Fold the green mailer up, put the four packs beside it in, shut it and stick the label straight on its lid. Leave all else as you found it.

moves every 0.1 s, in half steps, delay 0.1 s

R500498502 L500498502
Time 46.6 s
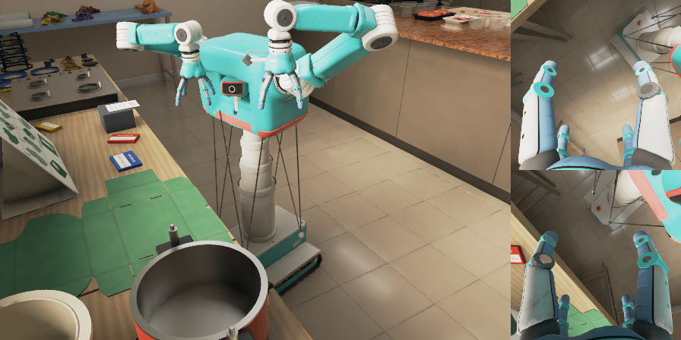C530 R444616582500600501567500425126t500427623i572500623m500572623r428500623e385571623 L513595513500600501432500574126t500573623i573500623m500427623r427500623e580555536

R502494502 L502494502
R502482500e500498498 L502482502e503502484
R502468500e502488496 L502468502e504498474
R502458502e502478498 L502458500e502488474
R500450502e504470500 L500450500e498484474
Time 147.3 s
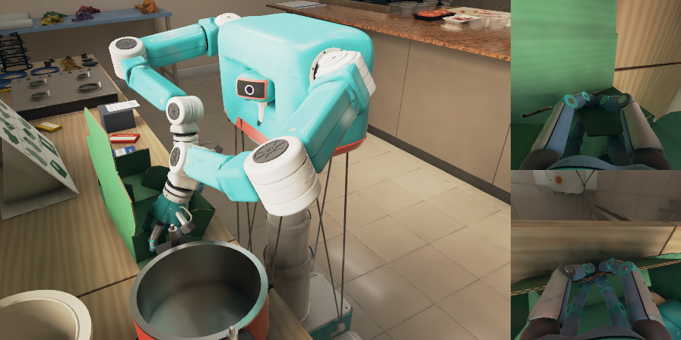C530 R450640467497596473475473407004t500488623i516500622m500506623r490500624e408568535 L440646422458588479482469407003t500509621i508500621m500492622r493500622e506576381

R481490481503498490500m500483488r521500487
R483492481501500492500 Lt500489494i484500490m500519488
R485494481502502494500m500482488r522500486 L505508512496502504500
R487496481500502494500 L507506512495502508500
R489496481500502494500 L507508514491502515500
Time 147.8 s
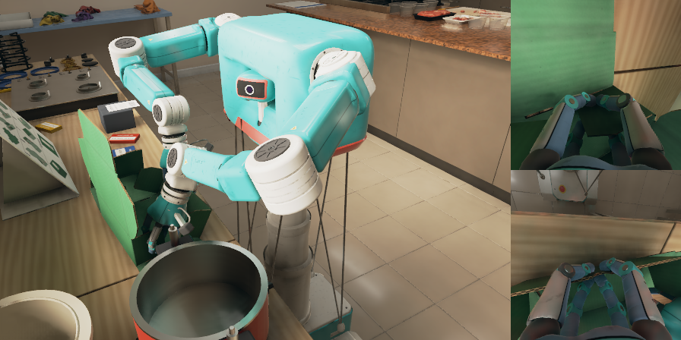C530 R447639465504597478476479405003t500488623i516500623m500505622r490500624e408568536 L439646421460589479482470406004t500509621i508500621m500492623r493500622e506576380

R489496481500504494500e502498496 L509510515486502523500
L511514515480502530500
R493494483500506494500 L515522515477500536500
L517528519477500538500
L524536520478498534500
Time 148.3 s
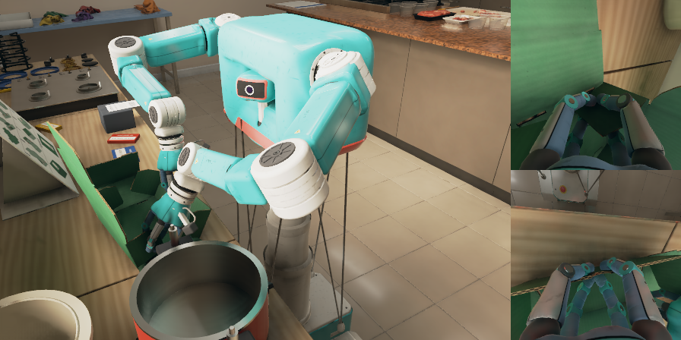C530 R445640465505597478478480405003t500488623i517500623m500505622r490500624e408568536 L438643419446580473486459410005t500511622i508500621m500492623r493500623e509577379

R495494482 L526544524482494525500
L526546526485492519500
hold
hold
hold
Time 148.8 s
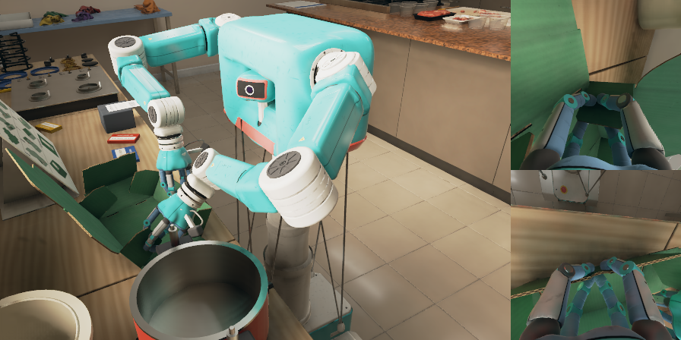C530 R445640465506597478479480404003t500488623i518500623m500504622r491500624e407568537 L438642418434568468491451413006t500511623i509500621m500491623r493500623e512580379

hold
R500498500500500500500 L500498500500500500500
hold
hold
hold
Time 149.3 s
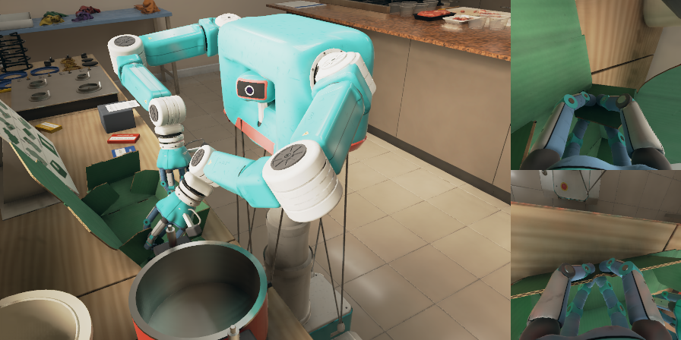C530 R445639466504597478481479404002t500489623i516500622m500504622r492500623e407567537 L439641418436572472487454412004t500509622i509500622m500492623r493500623e513577378

hold
hold
R502504502498498500500t500512493i483500491m500484489r519500488 L489484489504482496500t500490494i484500490m500518488r518500488
R502504506496492504500t500511494i485500492m500485490r518500489 L478466478511470485500t500491495i485500491m500516489r516500489
R505506510496490506500t500510495i486500493m500486491r517500490 L481468481513478481500t500492496i486500492m500515491r515500490
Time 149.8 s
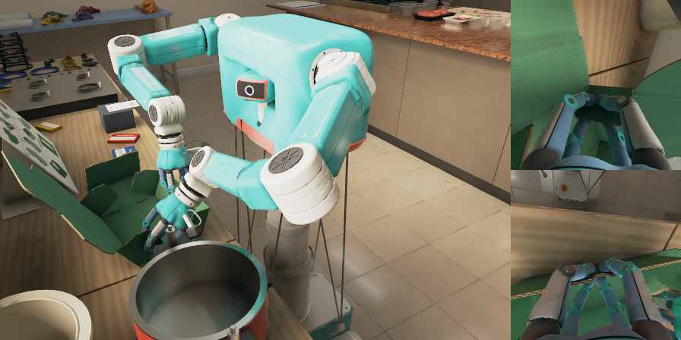C530 R445639465504597477480478404003t500489623i516500622m500505622r492500623e407567537 L438640416438572469492455411003t500509622i509500621m500493622r493500623e511577378

R505508512496490506500i487500494r516500491 L491482491516492479500t500493496i487500493m500513492r515500491
R505510514498490506500t500510495m500487492r515500491 L498488494518498479500m500513493r515500491
R503512514498488506500t500510495i488500494 L500492498518500477500t500494496i488500493m500512493r514500491
R503510512i487500494m500488493 L498492498518500477500t500494497
Rt500509495r514500492 L498492498520500476500
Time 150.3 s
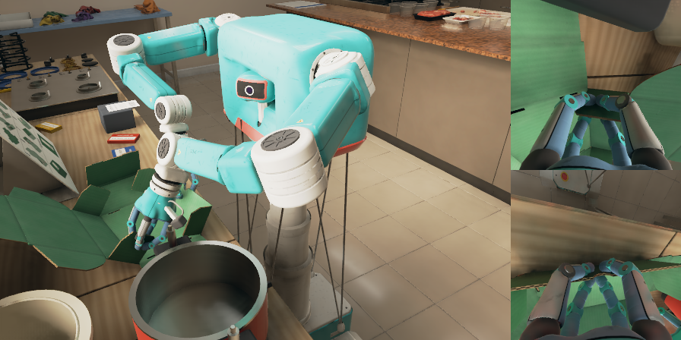C530 R446640467500596472491472404004t500488623i516500623m500505622r493500623e406567538 L435637414459588477492471405003t500509622i509500622m500493622r493500623e508571379

L498492498520500478500
R500508506 L500492498517500481500
R500508506 L500494498511500489500
hold
hold
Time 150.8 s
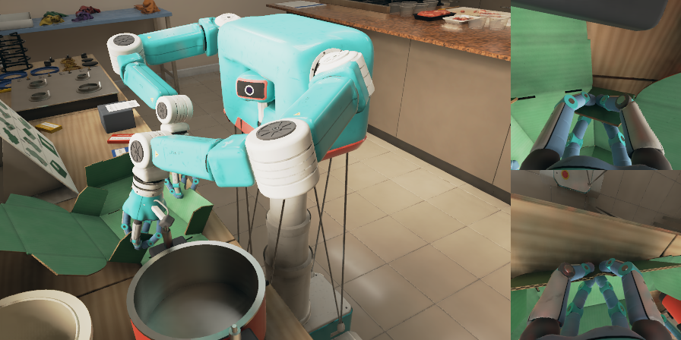C530 R446640467500596472492472404004t500488623i516500623m500505622r493500623e406567539 L435636414476597490490487401003t500509622i509500622m500493623r493500623e506568380

R497508512t500511494i485500492m500486491r516500490 L501498510502504500500t500493496i484499490m500514492r516499490
R494508523504500498500t500513493i482500490m500483489r519500488 L498500520t500491495i481499488m500517490r519499488
R492508531504502498500t500513492m500482488r519500487 L495502535500504500500i481499487m500517489r520499486
R491506537504504498500 L491504547i481499487r519499487
R487504543504506498500r520500487 L490506555500504498500i482499488r519499487
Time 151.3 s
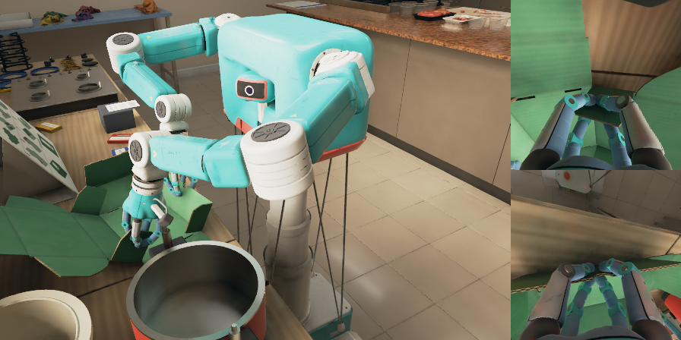C530 R445640471500596472491473404004t500488623i515500623m500505622r493500623e405567541 L434637417476597490488487402003t500509622i509500622m500493623r493500623e504569381

R485504547504506496500 L489506561500504498500
R484504549502506496500 L489510565500504498500
R484504549502506498500 L487512569500504500500
R484504551504506498500e487492545 L487514569498506498500
R482504554504506498500 L487514569500506498500i482499488m500518488r519499487
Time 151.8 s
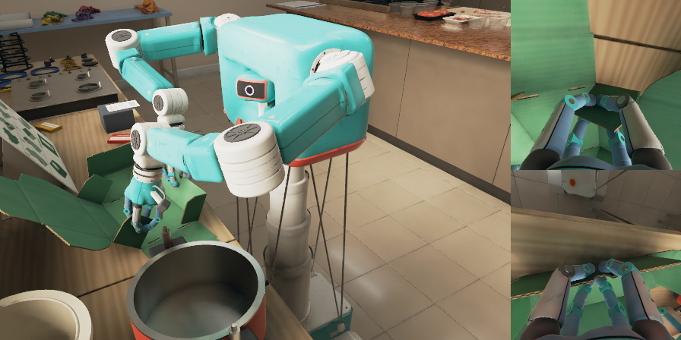C530 R441640483500596473485474405003t500489622i515500622m500505622r493500623e401566553 L430639433476597489486486402003t500509622i508500622m500492623r493500623e493573389

R482504554502506498500 L485514565502506498500i482499488r519499487
R484506555502506498500 L483512563502506498500i482499487r519499487
R484506557502506498500 L481508564502506498500i482499487r519499487
R482506557 L481508562502506498500i482499487r519498487
R484506555502504500500 L482508557502506498500i482498487r519498487
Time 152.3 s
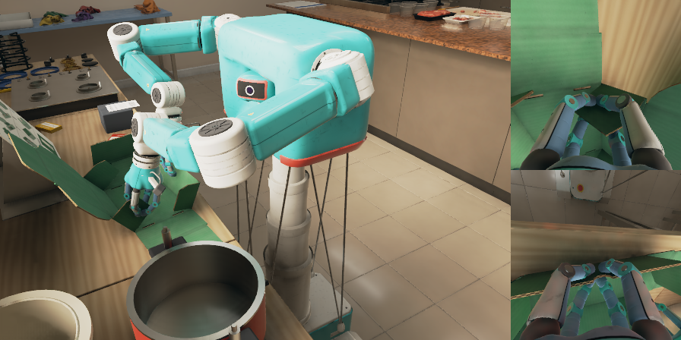C530 R437639497500596474479474406003t500489622i515500622m500505622r493500623e399564567 L425640449476596489481484403004t500509622i508500622m500492623r493500622e482575400

R486506549502506500500 L486508553504506498500i482498487r519498487
R489506543 L487508547504506500500i482498487r519498487
R491506535502502498500 L489506539i482498487r519498487
R492506527502502498500 L492506531502504498500i482498487r519498487
R494506521 L496506524i482498487r519498488
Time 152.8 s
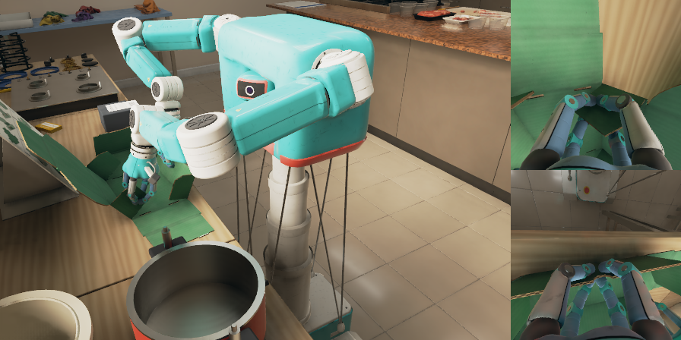C530 R434639508499596474476474406003t500489622i515500622m500505622r493500623e399563580 L420640461475596490478484404004t500509622i508500622m500492623r493500622e475576410

R495506514502502500500 L499506516i482498487r519498488
Li482498487r519498488
Rt500511494i483501490 Li482498487r519498487
Li482498487r519498487
Li482498487m500519488r519498488
L504508502502496498500i482498487r519497488
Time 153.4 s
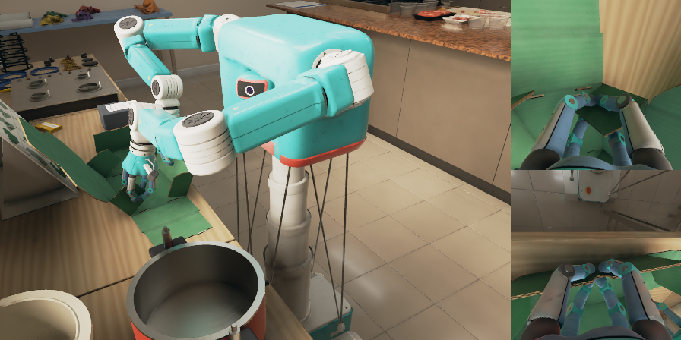C530 R433639511498596474476474407003t500489622i514500622m500505622r493500623e399562583 L419640464475596490477484404004t500509622i508500622m500492623r493500622e474576412

L506510500502492498500t500492496i482498487r519497488
L508514501502494498500i481497487r519497488
Ri483501490r520501486 L512516503i481497487r519497488
Ri483501490r520501486 L516520503i481497487r519497488
R498504502502500498500i483501490r520501486 L516522503i481497487r519497488
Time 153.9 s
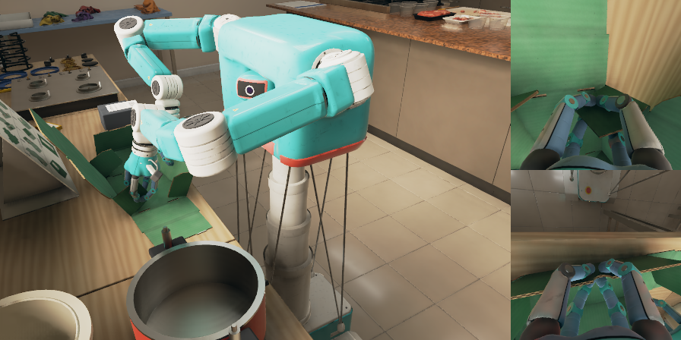C530 R433639511498596474476474407003t500489622i514500622m500505622r493500623e399562583 L420642465476596490481485403003t500508621i508500621m500492623r493500623e474577412

R498504500504494496500i483501491r520501487e500492494 L516522501i481497487r519497488e504510498
R496502496504490496500i483501490r520501486 L514520501i481497487r519497488e504508498
R493500492504492496500i483501490r519500487 L512520499i481497487r519497488e504510498
R489498491504496496500i484501491 L510520499t500494497i481497487r519497488e504512498
R485498489504496494500t500511494i484502491 L508516499i481497487r519497488e504510498
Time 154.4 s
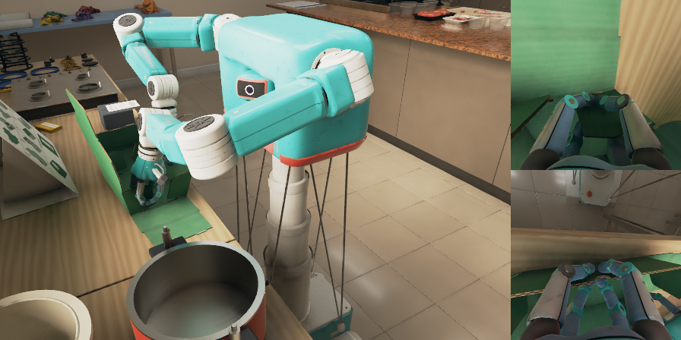C530 R432639510502597476480477405003t500489622i514500622m500505622r494500622e399560582 L423645465476596490481485403002t500508621i508500621m500492623r493500623e475578412

R485498487506496494500i485502492 Li481497487r519497488e502508500
R485500487506498494500i486502492 Li481497486r519496487
R487500489i487502493 Li481497486r519496487
R491502491500498498500i487502493 Li481497486r519496487
R493504492i488502493 L504508498i481496486m500519487r519496487
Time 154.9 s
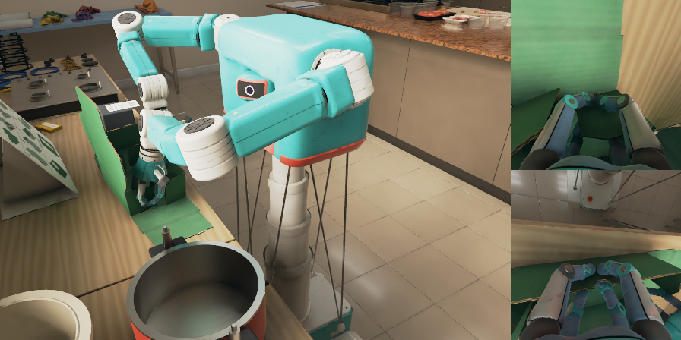C530 R429638508507598479480481404002t500490622i512500621m500505622r493500622e399558581 L424646465476596490481485403002t500508621i508500621m500492623r493500622e475579412

R493504492500498498500i488501494 Li481496486r519496487
R493504492502498498500i489501494 Lt500495497i481496486r519496487
Ri489501494 Li481496486r519496487
R496504494500500500500 Li481496486r519496488
Lt500495498i481496486r518496488
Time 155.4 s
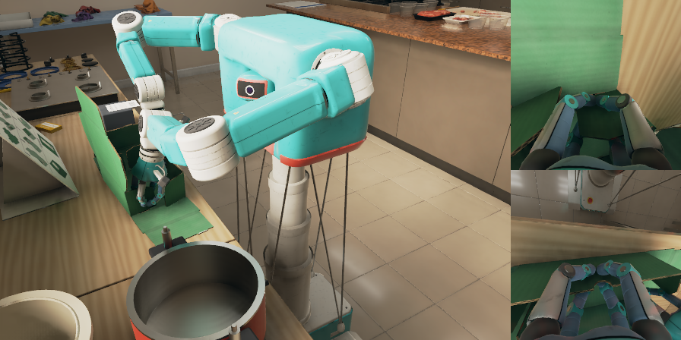C530 R428639508509598480480482404002t500490622i511500621m500505622r494500622e399558580 L424646465476596490481485403003t500508621i508500621m500492623r493500622e475579412

R498504496 Li481496486r518496488
L504508498502500500500i481496486m499519487r518496488
L506506494508500503500i481496486m499519487r518496488
Ri489501494m499482487 L507504489513500507500i481496486m499519487r518496488
R496504494500498500500 L507506491507500510500i480496486m499519487r519496488
R496504494500496500500 L508506495499500512500i480496486m499519487r519496488
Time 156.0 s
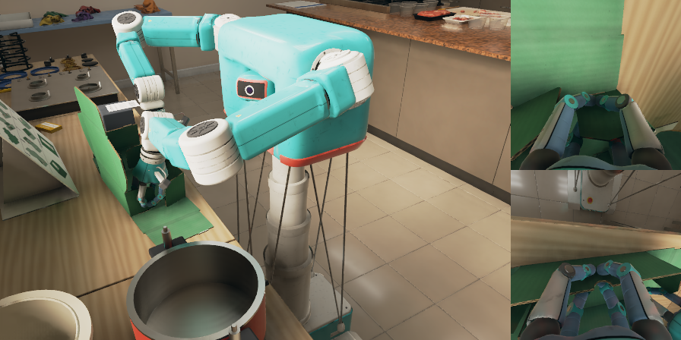C530 R428639508509598480480482404002t500490622i511500621m500505622r493500622e399558580 L424646465472596494481489402002t500508621i508500621m500492623r493500622e477580408

R496504496 L508508499489500519500t500496498i480496486m499519487r519496488
R496504496i490501495m499481487 L506510502482498525500i480496486m499519487r519496487
L506508502480498528500i480496486m499519487r519496487
L506508504478498528500i480496486m499519487r519496487
Ri490501495m499481487 L504508504476496528500i480496486m499519487r519496487
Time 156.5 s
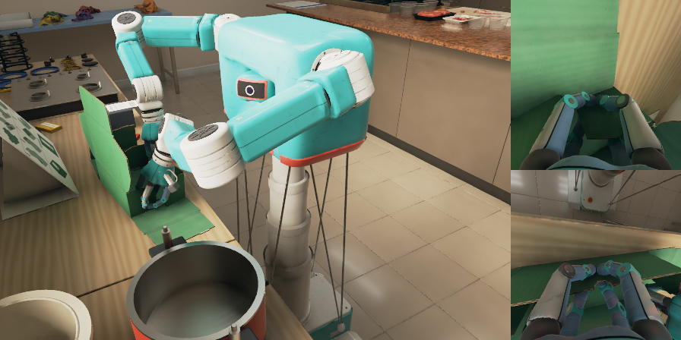C530 R427639507510598480482482403002t500490622i511500621m500505622r494500622e399558580 L425646464452586482486472405003t500509622i509500621m500492623r493500623e476582410

Rm499481486 L504508504476496528500i480496486m499519487r519496487
Rm499480486 L504510502478498526500i480496486m499519487r520496487
Rt499509495m499480486 L504510502482496521500i480496486m499519487r520496486
Rm499480486 L506516502485498517500t500489494i483500491m500518488r519500488
Rm498480486 L506520504487498513500
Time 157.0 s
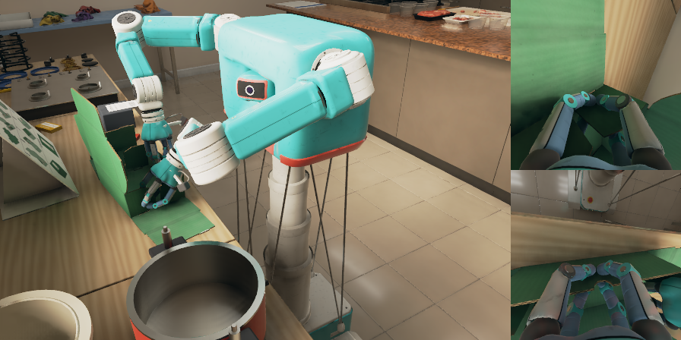C530 R427639507509598480482482403001t500490622i511500621m500505622r494500622e399558580 L424645464438571467495454411003t500509622i509500621m500493623r493500623e474584416

Rm498480486 L508522503489498511500
Rm498480485
Rm498480485
Rm498480485
Rt500507497i493500497m499484490r514500492
Rt500502499i497500499m499494497r505500498
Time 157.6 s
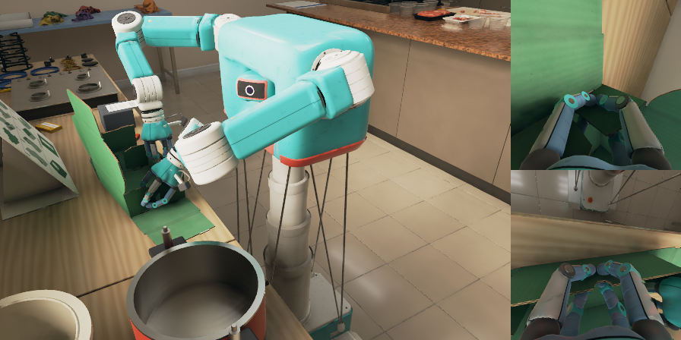C530 R427639507509598480482482403002t500490622i512500621m500505622r493500623e399558580 L424645464437570466496454412003t500509622i509500622m500492623r493500623e474584416

Rt500499500i501500500m500501500r499500500
Rt500498500i502500500m500502500r498500500
Rt500497500i503500500m500503500r497500499
Rt500496500i504500500m500504500r497500499
R500500500t500486500i515500501m500518500r485500500
Rt500477500i527500501m500525501r477500501
Rt500472501i532500501m500531502r471500501
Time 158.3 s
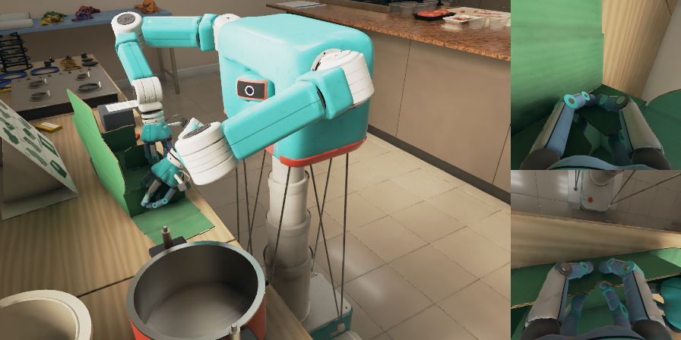C530 R427639507509598480482482403014t500483622i517500621m500511622r488500622e399559579 L424645464437570466496454411003t500509622i509500622m500493623r493500623e474584416

Rt500482501i520500501m500523501
Ri507500500
Ri499500500
hold
hold
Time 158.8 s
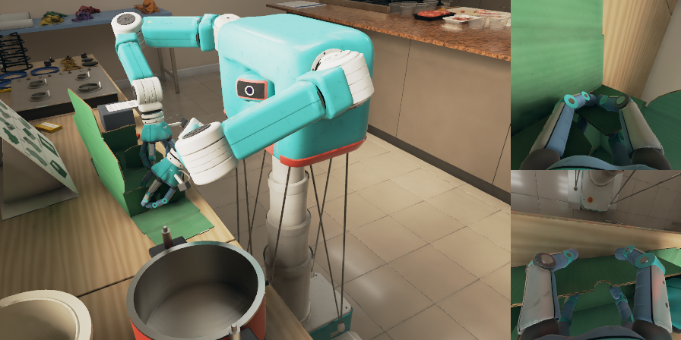C530 R427639506509598480482482403070t500458623i542500623m500541623r459500624e399559579 L424645464437570466496454412002t500508622i509500622m500493623r493500623e474584416

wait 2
R500494502
R502472504
R506450506
R507440508
R501440516500502500500
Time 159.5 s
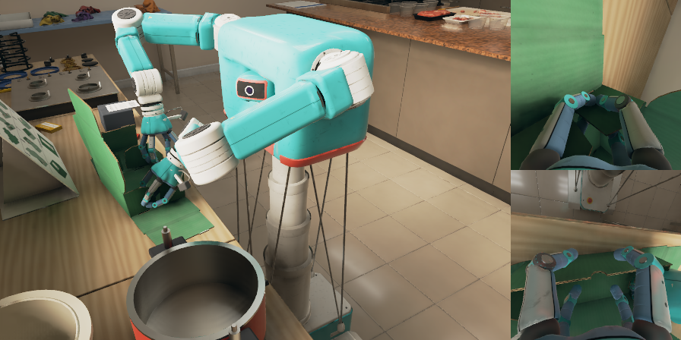C530 R428632507509598480482482403070t500458623i542500623m500542623r459500623e399556581 L424645464437570466496454412002t500508622i509500622m500493623r493500623e474584416

R489450537500512494500e514464549
R476464558501524488500
R466480579503534484500
R459492591503538482500
R455496596500540480500
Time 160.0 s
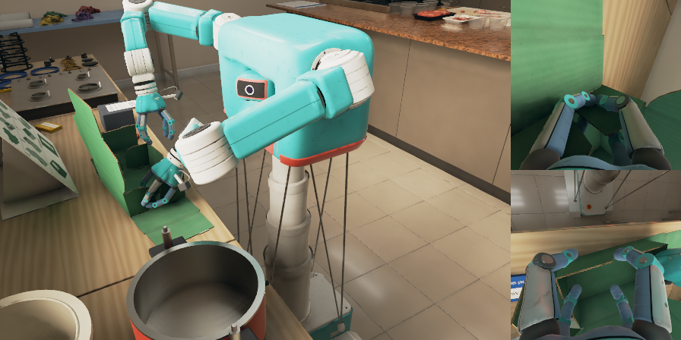C530 R422623522514597479461486409070t500458623i542500623m500542623r459500623e404548597 L424645464437570466496454412002t500508622i509500622m500493623r493500623e474584416

R455496598500540480500
R455496598502540480500
R455496598502540480500
R453496596502540480500
R451498590502542480500
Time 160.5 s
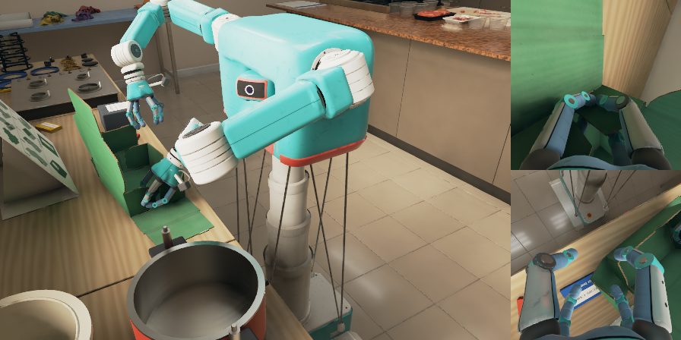C530 R410622548523593472428497431070t500458623i542500623m500542623r459500623e420546624 L424645464437570466496454412002t500508622i509500622m500493623r493500623e474584416

R445506566502548474500
R439512541501552466500
R435520511501552460500e466518472 L506522502
R435524489501554458500
R438524475501554458500
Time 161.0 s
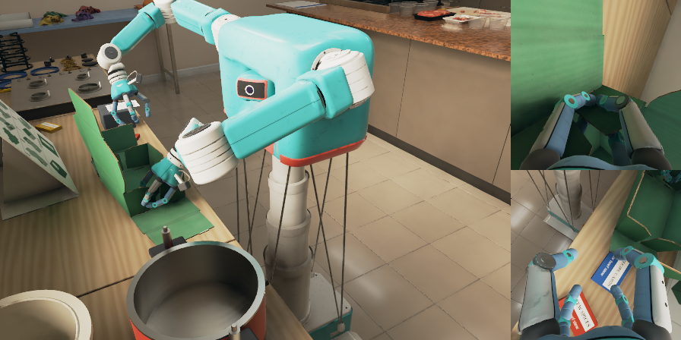C530 R394625560535585460407524471070t500458623i542500623m500542623r459500623e423547628 L424645464437570466496453412002t500508622i509500622m500493623r493500623e474584416

R445528468499550458500
R455532455494532470500
R466534444489512483500
R477534438487502489500e466562454 Le498522520
R483534437487500491500e475572458
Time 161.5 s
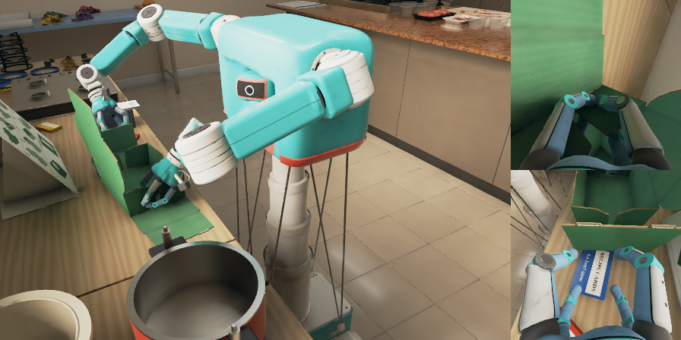C530 R382634547544571444414550496070t500458623i542500623m500542623r459500623e411559615 L424645464437570466496453412002t500508622i509500622m500493623r493500623e474584416

R486530447487500491500e483564461
R489522459490500495500e490552471
R496512476
hold
R500496500500500500500
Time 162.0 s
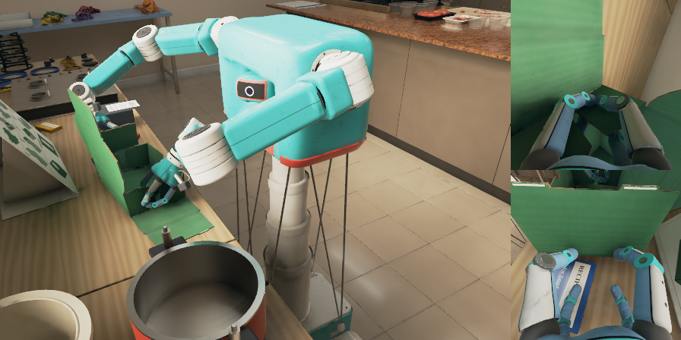C530 R379640536547563439417555492070t500458623i541500623m500542623r459500623e407574606 L424645464437570466496454412002t500508622i509500622m500493623r493500623e474584416

hold
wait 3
R500498502
R500498504
hold
hold
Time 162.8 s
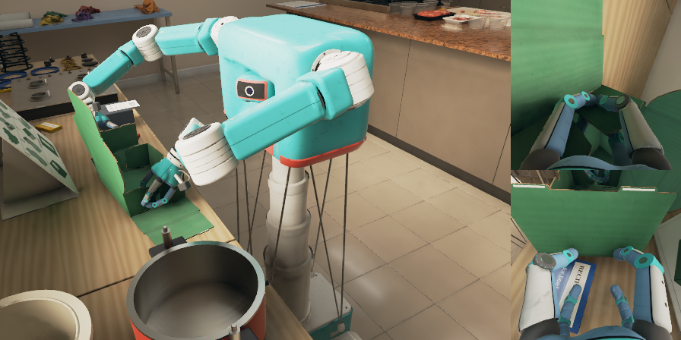C530 R379640536547563439417555492070t500458623i541500623m500542623r459500623e407573606 L424645464437570466496453412002t500508622i509500622m500493623r493500623e474584416

hold
R521492482498504498500e505506510
R541482463496506496500e512502521
R543474457
R537470459500500500500
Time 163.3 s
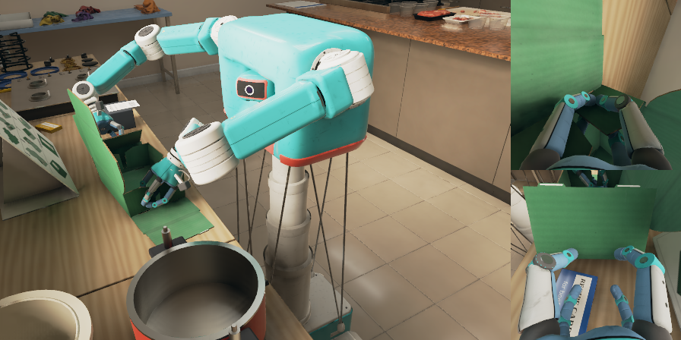C530 R384637531546562436417556493070t500458623i543500623m500542623r459500623e408574608 L424645464437570466496453412002t500508622i509500622m500493623r493500623e474584416

R531468460502500502500
R527470464504500504500
R522476466508500505500i499500501
R518482469513500509500
R518488473511498509500
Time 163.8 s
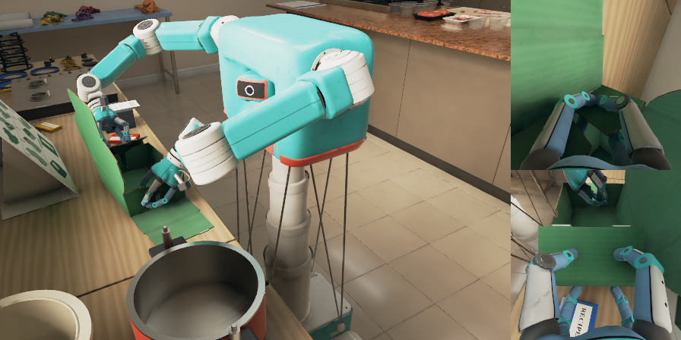C530 R391630521544566439415553496070t500458623i542500623m500542623r459500623e407569608 L424645464437570466496453412002t500508622i509500622m500493623r493500623e474584416

R516490475508498505500
R512494479508500503500
R511496485509500507500i501500500
R509500489517500517500m500499500
R509504491526502524500
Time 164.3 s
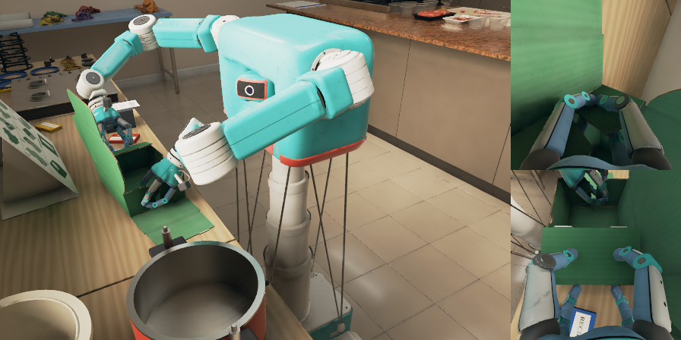C530 R395629516539575447412547501072t500458623i541500624m500543623r458500623e405564604 L424645465437570466496453412002t500508622i509500622m500493623r493500623e474584416

R509506489528502528500m500498500e489452467
R509510491530502530500i500500499e489452461
R510516493528502532500
R510522495526502532500m500498500r502500499
R508528495526504532500t500501500
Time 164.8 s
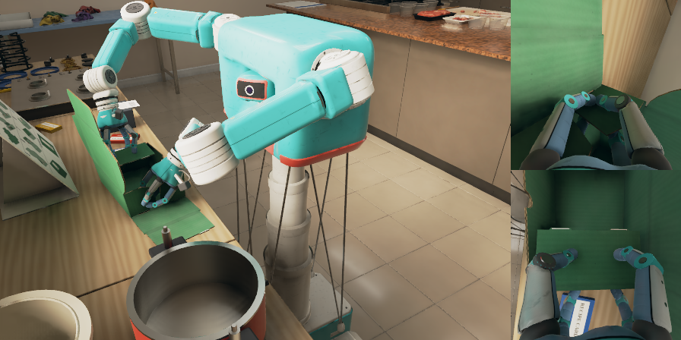C530 R396633514515594470402519511071t500458623i541500623m500542623r457500623e403553595 L424645464437570466496453412002t500508622i509500622m500493623r493500623e474584416

R506530496522504532500
R504520496514502521500m500498500
Rr502500500
Rm500497500
hold
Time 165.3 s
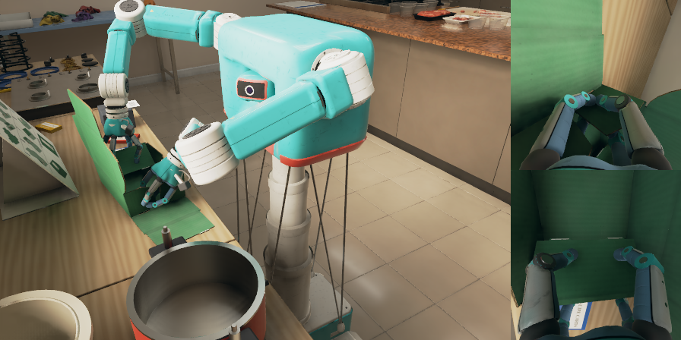C530 R396637513497598483401499515071t500458623i542500623m500542623r457500622e401550586 L424645464437570466496453412002t500508622i509500622m500493623r493500623e474584416

R500504500t500505500i496500501m500499501r501500501
R496510500500498500500i495500500r500500501
R492516499500496500500t500505500m500499500
R492516501t500505500i495500500m500500499
R494516504502500502500t500506500i495500500
R496514506i495500500
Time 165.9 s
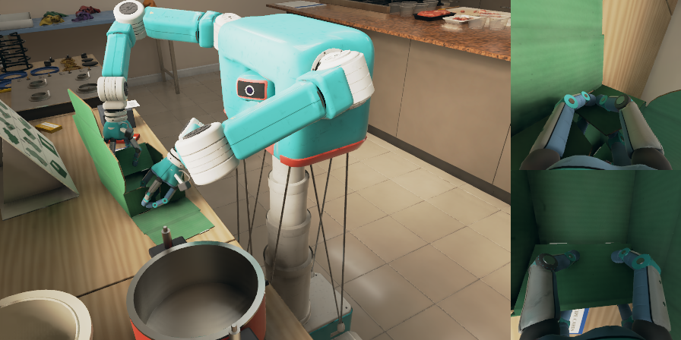C530 R395640513497598483401499513068t500462623i537500623m500543623r457500623e400552585 L424645464437570466496454412002t500508622i509500622m500493623r493500623e474584416

R496512506502500502500t500500499i495500500
R496510504502500504500t500498500i495500500
R496508504t500498500i495500500
R498504506502500502500i498500500
R496502506t500511497i487500496m500484498r516500497
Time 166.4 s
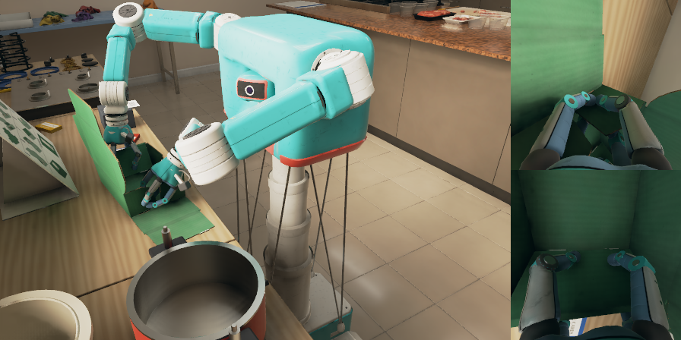C530 R394643514495599485401497513067t500463623i531500623m500543623r457500623e400553584 L424645464437570466496454411002t500508622i509500622m500493623r493500623e474584416

R496502504502500502500t500522493i473500488m500469492r531500491
R496500504504500502500t500529488i464500479m500460484r540500483
R498498504t500520491i471500482m500470486r529500486
R500494502502500502500t500516493i470500481m500469483r528500485
Ri473500484m500472486r526500487
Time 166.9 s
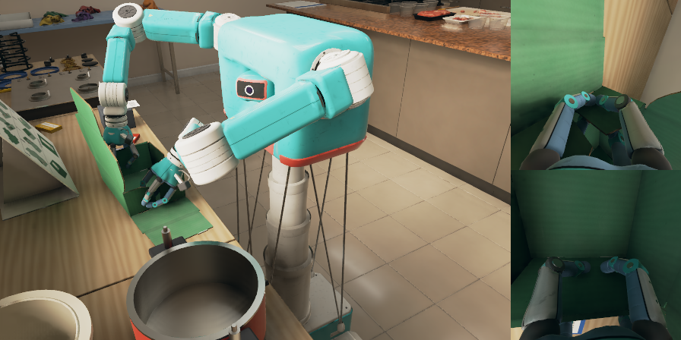C530 R393644516494599488401495513030t500482617i517500618m500526620r476500619e400553584 L424645465437570466496454412002t500508622i509500622m500493623r493500623e474584416

R504492500t500510496i477500486r522500488
R504492498t500508497i478500487m500477487r522500488
R502492498
R502492500t500508496
R502492500i478500484
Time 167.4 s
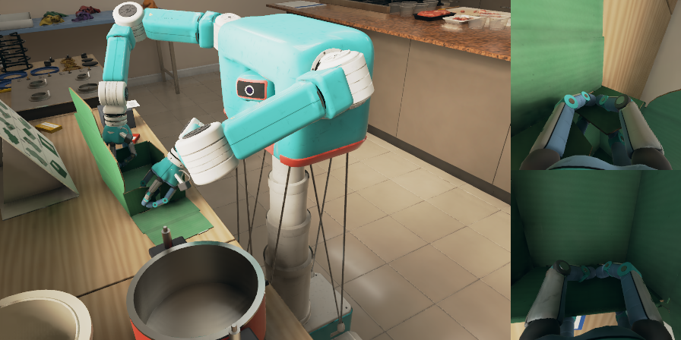C530 R393643517493599489401494513014t500491616i509500617m500518619r483500619e400552584 L424645465437570466496453412002t500508622i509500622m500493623r493500623e474584416

R502496498t500503499i484500490m500483491r515500492
Ri485500491m500484492
R502500500t500505497i482500488m500481489r518500490
Rt500508495i479500485m500478486r521500487
Rt500509494i478500483m500476485r522500486
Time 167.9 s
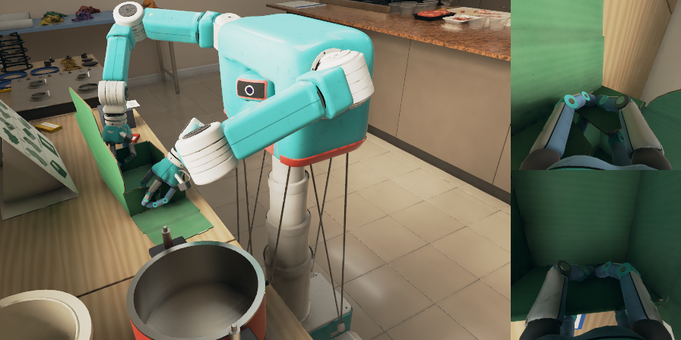C530 R393643517493599488401494513015t500490617i508500618m500518620r483500619e400552584 L424645465437570466496453412002t500508622i509500622m500493623r493500623e474584416

hold
Rm500477485
Rt500501499i487500491m500484491r514500492
R502496498500500500500t500488504i507500501m500500499r499500500
Rt500479506i521500505m500512503r486500504
Rt500478506i525500505m500515503r484500504
Ri522500505m500516504r483500504
